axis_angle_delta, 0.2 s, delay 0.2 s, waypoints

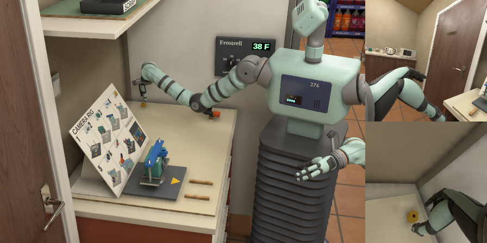R -3 -817 67, 0 0 -100, -66 -75 0, 31, tips 13 9 105, 13 69 105, 5 37 63. L 433 87 183, 26 -86 -45, -95 -16 -25, 81, tips 13 10 103, 18 -89 104, 3 -89 105. Base. Camera 1554 294 952, -76 -43 -48, -49 87 -1

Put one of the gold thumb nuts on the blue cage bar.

right position: -0.2 -0.2 -0.4; rotation: -0.62 0.69 -0.38 0.2; gripper: 3.2; thumb: 0.0 0.0 0.0; index: 0.0 0.0 0.0; middle: 0.0 0.0 0.0
left position: 0.0 0.0 0.0; rotation: -0.77 -0.50 0.40 0.1
base: 0.0 0.0 0.0
